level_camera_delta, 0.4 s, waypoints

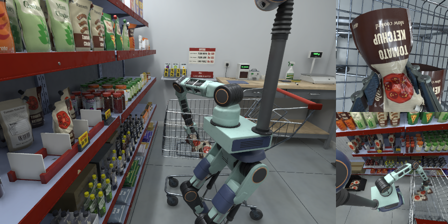R 244 752 1439, 33 94 12, 88 -35 31, 58. Base. Camera 1317, 1 32 95, 100 -2 0

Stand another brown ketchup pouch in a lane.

R500470500499501500495 B500500500
